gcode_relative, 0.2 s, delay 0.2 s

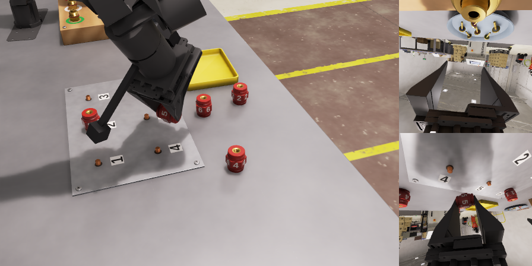R 398 -218 47, 34 45 -83, -79 61 1, 35. L 358 296 106, 89 -6 -46, 10 99 7, 75. Camera 395 -759 435, 8 78 -63, 99 -12 -2

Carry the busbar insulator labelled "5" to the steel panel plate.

T1 G91 G1 X0.1 Y0.1 Z-0.5 A0.0 B0.0 C0.0 S30.8
